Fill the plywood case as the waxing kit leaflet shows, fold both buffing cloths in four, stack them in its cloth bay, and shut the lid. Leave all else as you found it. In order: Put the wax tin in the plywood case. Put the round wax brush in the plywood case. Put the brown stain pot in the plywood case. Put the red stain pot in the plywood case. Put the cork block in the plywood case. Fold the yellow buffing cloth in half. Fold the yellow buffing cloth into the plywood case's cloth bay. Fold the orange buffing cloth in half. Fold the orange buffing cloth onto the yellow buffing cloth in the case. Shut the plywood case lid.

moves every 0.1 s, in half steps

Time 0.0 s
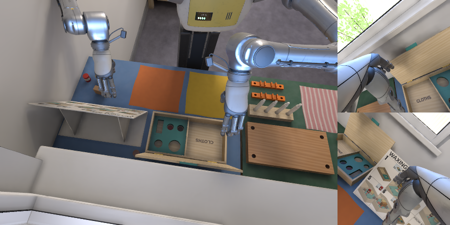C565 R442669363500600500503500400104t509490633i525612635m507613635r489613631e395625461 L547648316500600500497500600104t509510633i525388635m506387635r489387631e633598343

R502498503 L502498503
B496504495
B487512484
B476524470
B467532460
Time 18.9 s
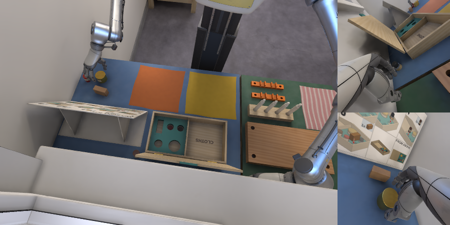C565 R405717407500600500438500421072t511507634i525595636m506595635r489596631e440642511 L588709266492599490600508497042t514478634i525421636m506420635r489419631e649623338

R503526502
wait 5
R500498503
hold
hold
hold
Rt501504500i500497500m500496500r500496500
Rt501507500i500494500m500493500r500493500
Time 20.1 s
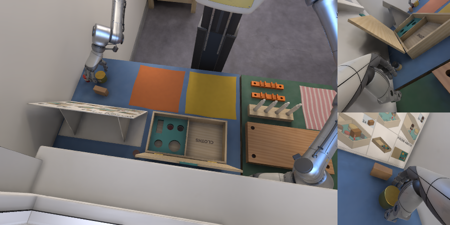C565 R405719407500600500438500421072t511507634i525595636m506595635r489596631e442644510 L588709266492599490600508497042t514478634i525421636m506420635r489419631e649623338

Rt502510500i500491500m500490500r500490500
Rt502511500i500489500m500489500r500489500
Rt502511500i500489500m500489500r500489500
Rt500503500i500499500m500499500r500495500
Rt501517498i499493499m500497499
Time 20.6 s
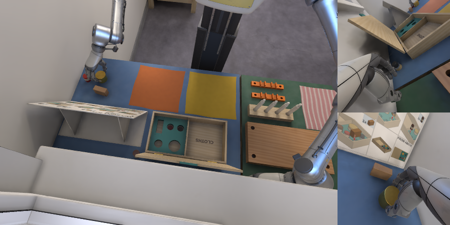C565 R405719407500600500438500421050t513517634i525584636m506583636r489581631e442644510 L588709266492599490600508497042t514478634i525421636m506420635r489419631e649623338

Rt503532492i499485497m500493497
Rt503538489i499479496m500489497
Rt503536489i499479495m500488497
R500482503t503538488i498475494m500484496r500497500
R502456501t503537488r500496500
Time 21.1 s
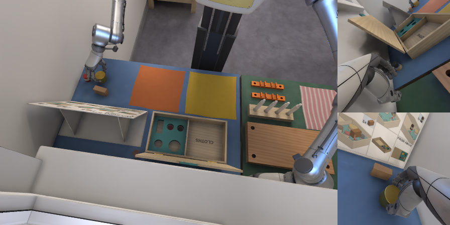C565 R405718407500600500438500421048t514521634i526585636m507585635r489581631e442643511 L588709266492599490600508497042t514478634i525421636m506420635r489419631e649623338

R505428496t503537488
R513408492t503538488
R535418477500504500500t503538488
R561448456500508500500t503538488e493520470
R579476442500510500500t503537488
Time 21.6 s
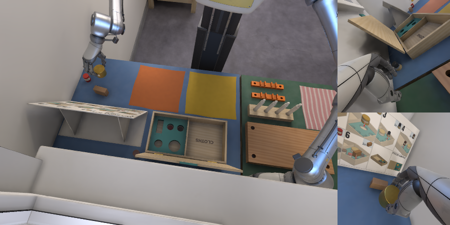C565 R410700404500600500437500423048t514520634i526584635m507584635r489577631e437639510 L588709266492599490600508497042t514478634i525421636m506420635r489419631e649623338

R584490438500510500500t503536489i497477495
R586496437500510500500t503536489m499485497
R587498438500510500500t503535489
R587498438500510500500t503535489e527564418
R586498437498508499500t503535489
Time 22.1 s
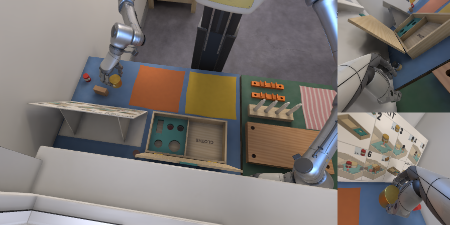C565 R433698387499600500429499429048t514520634i525584635m506584636r489577631e445657492 L588709266492599490600508497042t514478634i525421636m506420635r489419631e649623338

R584498438498508499500t503534490i498478495m500486496
R584498438501510498500t503534490
R587498438501510498500t503534490
R587498438500510500500t503534490e548540403
R584498438500510500500t503534490e550532405
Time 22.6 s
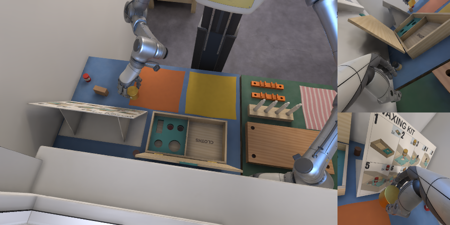C565 R459698368499600500422499437048t514520634i525584635m506584636r489577631e458671468 L588710266492599490600508497042t514478634i525421636m506420635r489419631e650623339

R584498438500508500500t503534490e556526407
R584498438498508499500t503534490e559522409
R584498438498510499500t503534490e562516412
R583498440501510498500t503534490e565510411
R583498437501510498500t503534490e565502411
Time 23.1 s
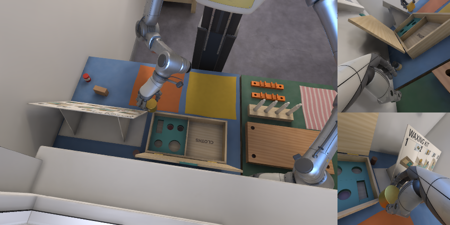C565 R482698351500600500417500444048t514520634i525584635m506584636r489577631e474677444 L589710266492599490600508497042t514478634i525421636m506420635r489419631e650623339

R578498434498510499500t503534490e564496413
R573498427498510499500t503534490e564490413
R563498420500512500500t503534490e560480408
R552498414500512500500t503534490e556470407
R542496409498512499500t503534490e551462406
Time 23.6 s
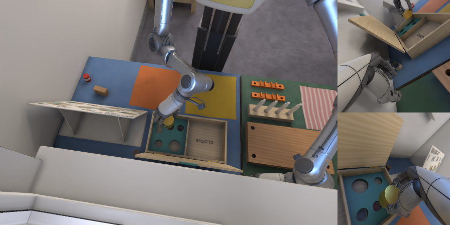C565 R500699333499600501412500453048t514520634i525584635m506584636r489577631e491673421 L589710266492599490600508497042t514478634i525421636m506420635r489419631e650623339

R532498404498512499500t503534490e532452401
R524510413497512500500t502534490e514448408
R515528431497508500500t502534490e504452428
R505542456498506499500t502534490e493464452
R500546483t502534490e487478475
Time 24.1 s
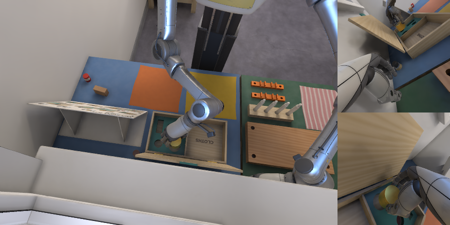C565 R508704309499600501407499462048t514520634i525584635m506584636r489577631e496661400 L589710265492599490600508497042t514478634i525421636m506420635r489419631e650623339

R497538498t502534490e486490489
Rt502534490
Rt502534490
R498498503t502534490
Rt502534490m501486496
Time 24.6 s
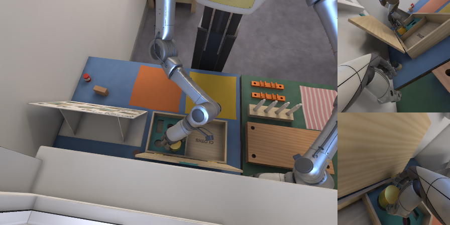C565 R507710309500600500407500463048t514520634i525584635m506584636r489577631e494660399 L589710266492599490600508497042t514478634i525421636m506420635r489419631e650623339

Rt502534490
Rt502534490
Rt502534490
R498498503t502534490
Rt502534490
Rt502534490
R499496504t502534490
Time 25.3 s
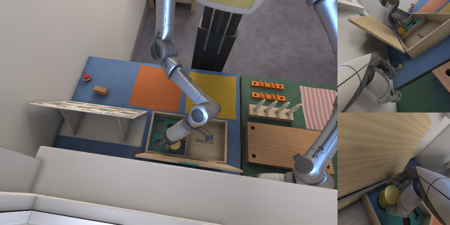C565 R507710309500600500407500463048t514520634i526584635m507584636r489577631e494660399 L589710266492599490600508497042t514478634i525421636m506420635r489419631e650623339

Rt502534490
R499502504t503534490
R499506504t503534490m499486496
R500506507t503534490
R500506507t503534490
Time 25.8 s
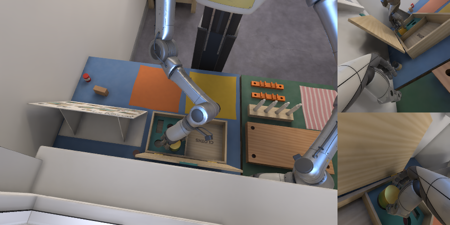C565 R507711309500600500407500462048t514520634i526584635m507584636r489577631e494661400 L589710266492599490600508497042t514478634i525421636m506420635r489419631e650623339

R499508504t503534490
R500508503t503534490
R500508503t503534490
R499508504t503534490
R498508503t503534490
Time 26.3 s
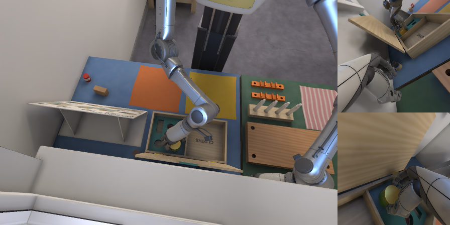C565 R507714310500600500407500462048t514520634i526584635m507584636r489577631e495661401 L589710266492599490600508497042t514478634i525421636m506420635r489419631e650623339

R498508503t503534490
R499506502t503534490
R500506503t503534490
R500508503t503534490
R498508503t503534490
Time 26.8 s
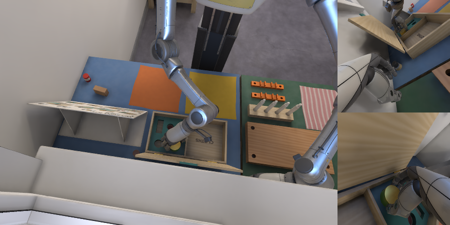C565 R508717309500600500407500463048t514520634i526584635m507584635r489577631e495662401 L589710266492599490600508497042t514478634i525421636m506420635r489419631e650623339

R498504503t503534490
Rt503535489
Rt503535489i497478495
Rt503535489
Rt502527493i498483497m500489497
Rt501510499i500494500m500496500
R498500503t500499500i501500500m500501500 L498498503
Ri500501500r500501500 L490498503501500498500
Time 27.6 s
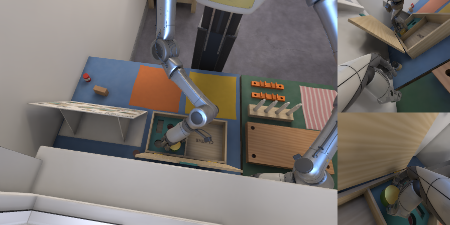C565 R507717309500600500407500462050t513519634i526585636m507585636r489577631e495661401 L588710266492599490600508497042t514478634i525421636m506420635r489419631e650623339

Ri500501500m500501500r500502500 L480498503502500497500e476496489
Rt500500499i500501500m500501500 L476500502501500496500e471496485
Rt500498500i500503500m500503500r500504500 L473500502501500496500
Rt499493500i500506500m500506500r500509500 L472500504501500496500
R499494504t499492500i499506500m500506500r500511500 L471500505501502496500
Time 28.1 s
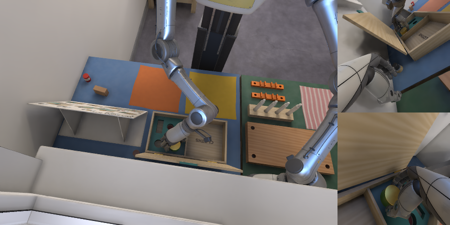C565 R507717309500600500407500463057t513515634i526589636m507588636r489582631e496662401 L583710265495600492600505497042t514478634i525421636m506420635r489419631e645622336

R499474504t499495500i499503500m500503500 L471500505502502494500
R498450506t500499500i499500500m500500499 L472500504
R494428515500498500500i500498500m500498500e477496497 L470500503502500497500
R486420532500496500500t500502500e463504509 L474500505502500497500
R472438557500490500500 L475498506501500496500
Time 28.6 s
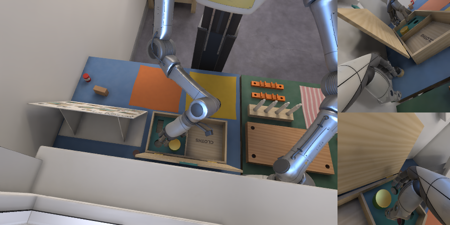C565 R506703313500600500408500461063t512511634i525591636m507590635r489590631e490662402 L575712265499600495600501496042t514478634i525421636m506420635r489419631e638623334

R462464579502484501500 L478498506
R458480591502482501500 L481496506
R457488593500482500500 L484496505
R457490593500484500500e434518580 L484498505
R457490593503484500500 L481498506
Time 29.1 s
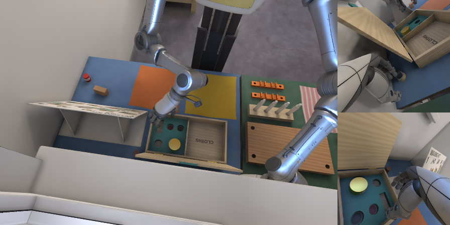C565 R495697335499600499415499448062t512512634i525590636m507590635r489590631e473670423 L570712266500600495600500497042t514478634i525421636m506420635r489419631e635623333

R456492592503482500500 L481498506
R456492592502482501500 L484496505
R456490595500484500500e437494590 L484496505
R459490594501484498500 L481496506
R458490591503484500500 L481498506
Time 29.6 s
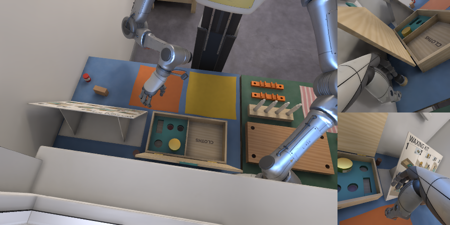C565 R484695357500600499423499436062t512512634i525590636m507590635r489590631e456670447 L566712266500600495600500497042t514478634i525421636m506420635r489419631e632623333

R458490589502484501500 L482498507
R464492578500486500500 L484498505
R472492564500488500500e457468570 L488496503
R485494536 L493498502
R495498514
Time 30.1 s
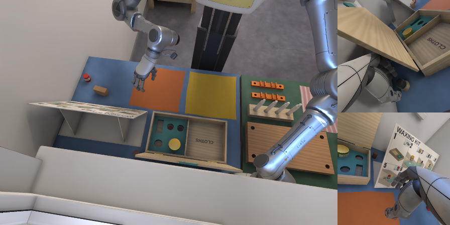C565 R475693377499600499433499426062t512512634i525590636m507590635r489590631e445663468 L562711267500600494600500497042t514478634i525421636m506420635r489419631e629624332

hold
hold
hold
hold
R502500501 L501494506
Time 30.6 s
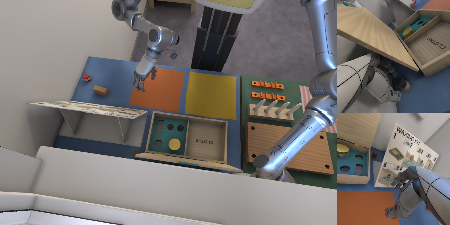C565 R475693377499600500432499426062t512512634i525590636m507590635r489590631e445663468 L562712267500600494600500497042t514478634i525421636m506420635r489419631e629624332

L501494506
hold
R502498501
hold
hold
L498512506t500499500i500501500m500501500r500501500e481504498
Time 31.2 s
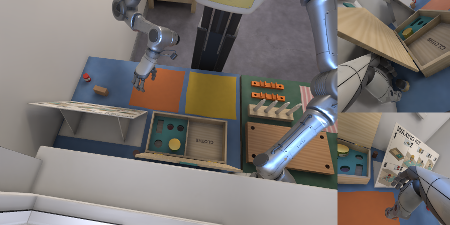C565 R475693377499600500432499426062t512512634i525590636m507590635r489590631e445663468 L562711267500600494600500497042t514478634i525421636m506420635r489419631e630623332

L495528506
L495532504
L496528505
L499514504
hold
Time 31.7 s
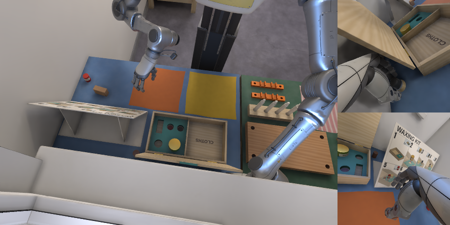C565 R475693377500600500432499426062t512512634i525590636m507590635r489590631e445663468 L561719268500600495600500497040t514478634i525422635m506421635r489420631e625627333

hold
hold
L500498503t500499500i500502500m500502500r500502500
Lt501495500i500506500m500505500r500505500
Lt501492500i500509500m500508500r500508500
Lt502490500i500510500m500510500r500510500
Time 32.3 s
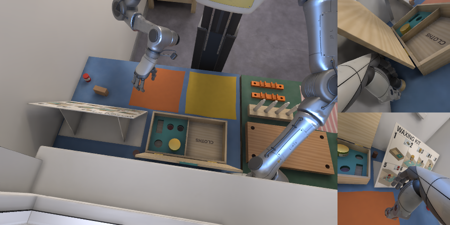C565 R475693377499600500432499426062t512512634i525590636m507590635r489590631e445663468 L561719268500600494600500497031t515474634i525427636m506426635r489425631e625627333

Lt502490500i500508500m500511500r500511500
Lt501491500i500506500m500505500r500505500
Lt500495499i500504499m500501499r500505500
Lt502480493i498512496m500505497
Lt504467485i497519492m500510495
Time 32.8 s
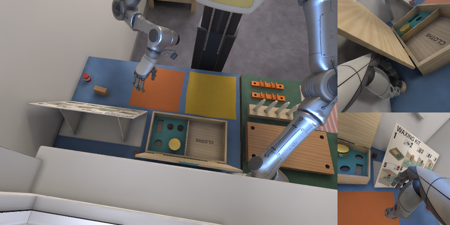C565 R475693377499600500432499426062t512512634i525590636m507590635r489590631e445663468 L561719268500600494600500497020t515468635i525433636m506431636r489436631e625627333

Lt504464483i497521491m500511495
L503496502t503470488i498520492m500512495r500501500
L517484500t502476491i498518493m500512496r500503500
L537472498t502476492
L561470496t502475491i496517494
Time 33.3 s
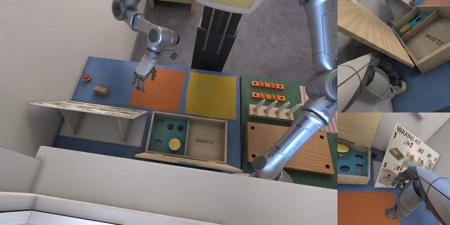C565 R475693377500600500432499426062t512512634i525590636m507590635r489590631e445663468 L563717267500600494600500497018t516466634i526434635m507430636r489438631e629625333

L578476496t502475491
L583480503t502474490e558484506
L576478510500494500500t503474490e564478508
L551478519500482500500t503474490
L527480528500470500500t503472489i497518493m499512495
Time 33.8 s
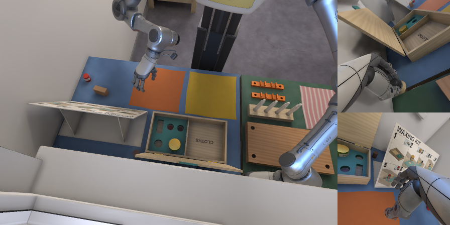C565 R475693377499600500432499426062t512512634i525590636m507590635r489590631e445663468 L582711268500600494600500500018t516467634i525434636m507431636r489439631e648620336

L511482538500464500500t503469487i497520492m499513494
L505480544500462500500t504465485i496522491m499514494
L502478547500462500500t504464484i496523491m500515494
L500478550502462501500t504464484
L497480553500464503500t504464484
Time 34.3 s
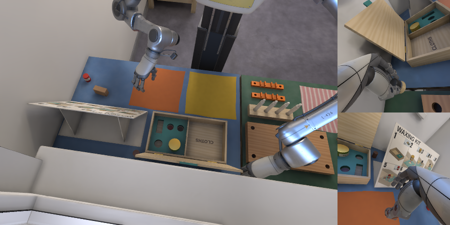C565 R475693377500600500432499426062t512512634i525590636m507590635r489590631e445663468 L585706278503600494594499533017t516466634i525434636m506431636r489439631e664611342

L497480550500462503500t504465484
L496482545499462502500t504466485i496521491m500514494
L494482538500462500500t503467486
L489484534500462500500t503468486i496520491
L483486535500462500500t503468487i497520492
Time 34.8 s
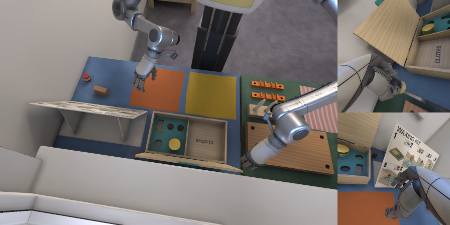C565 R475693377499600500432499426062t512512634i525590636m507590635r489590631e445663468 L583701291504600496575500566018t516466634i525434636m506431636r489439631e672624354

L468486539500466500500t503468487
L449486541500472500500t503468487
L424490538498478499500t503468487
L405496533500482497500t503468487
L392496526500486500500t503469487e405552476
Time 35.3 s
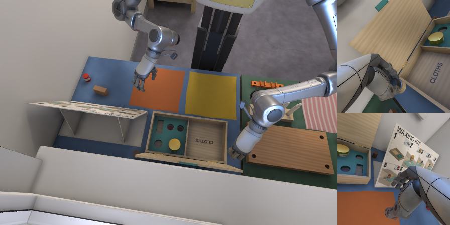C565 R475693377499600500432499426062t512512634i525590636m507590635r489590631e445663468 L567698300505600497557500582017t516466634i526434636m507431636r489439631e661639355

L392498523500486500500t503469487e401544475
L395498523500486500500t503469487e395542480
L395498523500486500500t503469487e391538488
R502498504 L393498525500486500500t503469487e386532491
L393498525500486500500t503469487e384526495
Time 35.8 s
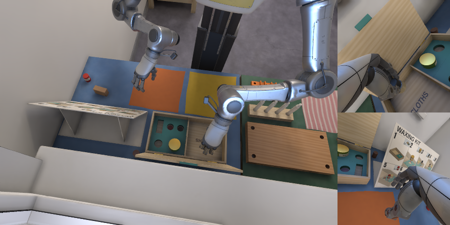C565 R475693377499600500432499426062t512512634i525590636m507590635r489590631e445663468 L541698305505600498546500589017t516466634i526434636m507431636r489439631e634650351

L395498523498486499500t503469487e384520497
L396498521497486500500t503469487e383514502
L395498523499484502500t503469487e383508509
L395496523499484502500t503469487e380500512
L395498523500486500500t504469487e381492518
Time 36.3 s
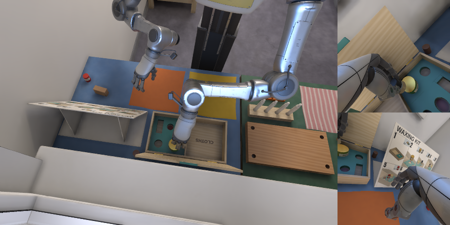C565 R475693377499600500432499426062t512512634i525590636m507590635r489590631e445663468 L509698311505600499532500595017t516466634i526434636m507431636r489439631e602653352

L399502521500486500500t504469488e385488523
L416518514499488502500t504469488e402488526
L437536507499490502500t504469488e424492528
L466546499t504469487e451498521
L489546494t504469488e478502516
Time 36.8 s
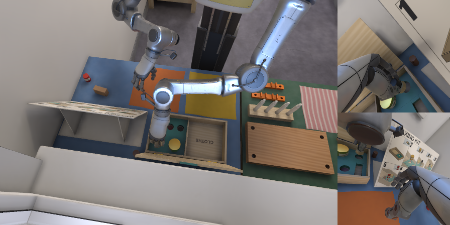C565 R474693377500600500432499426062t512512634i525590636m507590635r489590631e445664468 L488705314506600499522499597017t516466634i526435636m507431636r489439631e578650358

L502530494t504470488e494502508
Lt504470488
L504500501t503473489i496517493m499513494
L504498501t503479493i496514495m500511495
Lt503479493
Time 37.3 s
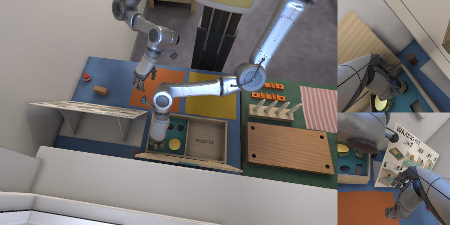C565 R475693377500600500432499426062t512512634i525590636m507590635r489590631e445663468 L488709313505600499522500597018t516467634i526434636m506431636r489439631e578651359

Lt503477492
L504498501t503475491i498515494
L504500498t503475491
L504498498t503474491i497516494m499511495
Lt503474490
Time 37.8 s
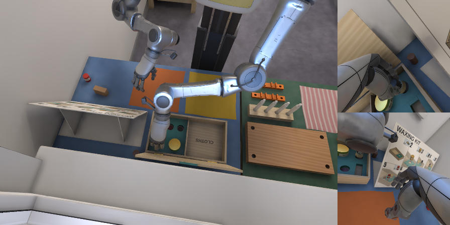C565 R475693377500600500432499426062t512512634i525590636m507590635r489590631e445663468 L488709312505600499522500597018t516467634i526435635m507431636r489439631e578651359

Lt504474490
Lt503474490m500511495
L502500501t503474490
L501504498500500503500t503474491
L501508498504500505500t503474491
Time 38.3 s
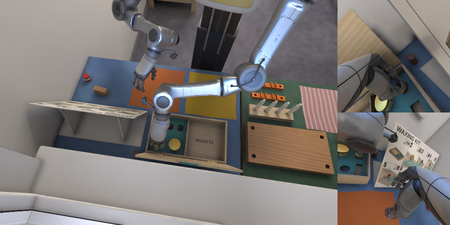C565 R475693377500600500432499426062t512512634i525590636m507590635r489590631e445663468 L488710312505600499522500597018t516467634i524434636m506432635r489439631e578651359

L501508498504500505500t503474491
L501508498502500504500t503474490
L501508498t503474490
L503508500502500501500t503474490
L502508501t503474490
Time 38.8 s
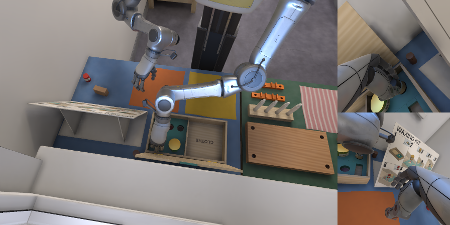C565 R475693377500600500432499426062t512512634i525590636m507590635r489590631e445663468 L487713312502600502523498597018t516467634i524434636m506432635r489439631e578652359

L502508501t503474491
L503508502t503474491
L503508502t503474491
L502508501t502474490
L503508500t502474490
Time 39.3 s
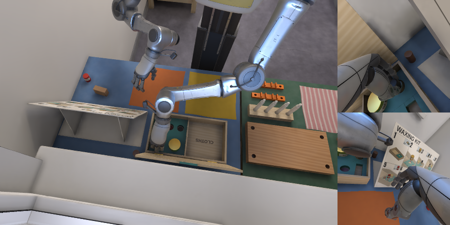C565 R475693377500600500432499426062t512512634i525590636m507590635r489590631e445663468 L487716312502600502523498597018t516467634i524434636m506432635r489439631e577652361

L504510501t502474490
L503508502t502474491
Lt503470488i498518493m501512495
Lt503466486i498520492m500513495
Lt504463484i497522491
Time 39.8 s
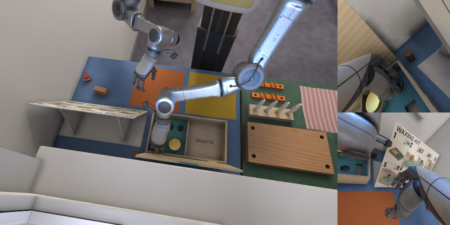C565 R475693377500600500432499426062t512512634i525590636m507590635r489590631e445663468 L487717312502600501523498597018t516467634i525435635m506432635r489439631e577652361

Lt504463483
Rt501503501i500497500m500497500r500497500 Lt502478493i498512496m500508497
Rt501505501i500495500m500495500r500495500 L504502501t500498500i501501500m501501500
R503496500t501505500m500495500r500495500 Lt500501500i501500500m501500500r500499500
Rt501504500i500495500m500495500r500495500 L503502500t500501500i500499500m501499500
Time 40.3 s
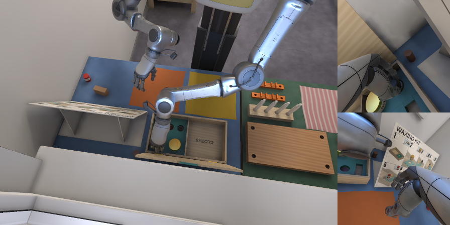C565 R475693377500600500432499426055t513515634i525587636m507586636r489587631e445663468 L487717312502600501523498597020t515469634i526434636m506432635r489439631e577653361

Rt501504500i500495500m500495500r500495500 Li500499500r500498500
Rt501504500 Lt500500499i500499500m500497500r500498500
Rt500508499i500495499m500497499 Lt500501499i500497499m500495500r500496500
Rt500500499i500499500m500499500 Lt500502499i500496499m500494500
Rt500499500 L504486501i500497500m500494501
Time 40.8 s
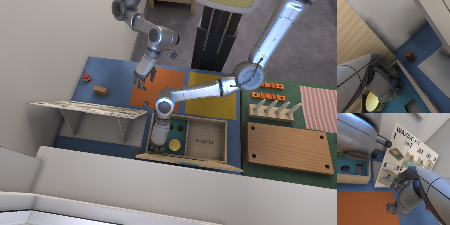C565 R475693377500600500432499426040t514523634i525580635m507580635r489581631e445663468 L487717312502600501522498597025t515472633i526431635m506430634r489435631e577653361

Rt500498500 L504460501t500501500i500499500m500494501
L514434505m500497501e520490477
L538422513500498500500t500499501i499499500m500502500r500497500e543496473
L563430523r500493500
R503498502 L587456531500498500500t500498501
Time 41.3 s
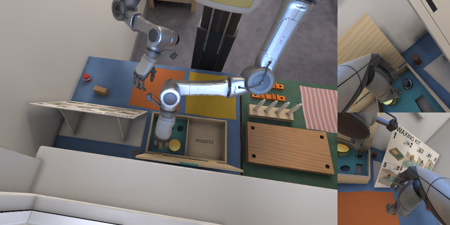C565 R475693377500600500432500426043t514521634i525581636m507580635r489581631e445663468 L494702314501600501521499598028t515472634i525429635m506427635r489432631e587653356

L602478535t500499500
L606486535501498498500t500499500e596526505
L605488537501496498500e595522507
L607488538e596518512
R507500488 L607488538501498498500e594516518
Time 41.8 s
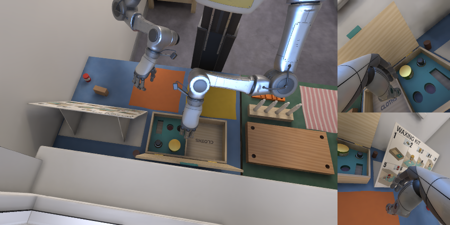C565 R475693377500600500432500426043t514521634i525581636m507580635r489581631e445663468 L521697324501600501519499598027t515471634i525429635m506428635r489427631e613660359

R520506460500504500500 L608488537500496500500e596510522
R534510433500508500500 L606488535e595506524
R542512411500510500500 L606488535501498498500e595500527
R544512403500510500500 L608490537501496498500e595496530
R545512401500512500500 L607490538
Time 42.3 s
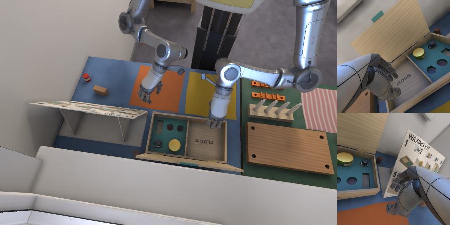C565 R482696361500600500428500431043t514521634i525581636m507580635r489581631e455669447 L546694332500600500517500599026t515471634i525429635m506428635r489427631e640661367

R544512403499512502500 L604488539500498500500
R541512403499512502500e553498400 L604486539500498500500
R531512403497512500500e547488405 L599488538501496498500
R512512401497514500500e541482413 L587490531
R488512406498516499500e532476424 L563492523
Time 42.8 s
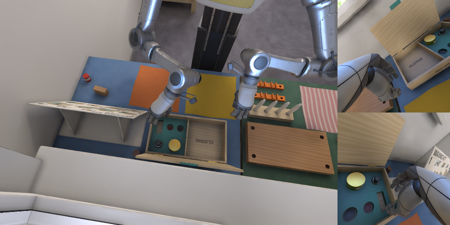C565 R492700331499600501420500441043t514521634i525581636m507580635r489581631e470668421 L575691343500600500514500599026t515471634i525429635m506428635r489427631e666655378

R464510418498518499500e520474434 L529496515
R445508431497518500500e508472446 L505498506
R433508436497518500500e501472453
R428506443497518500500e498468453
R428508446497520500500e498466453
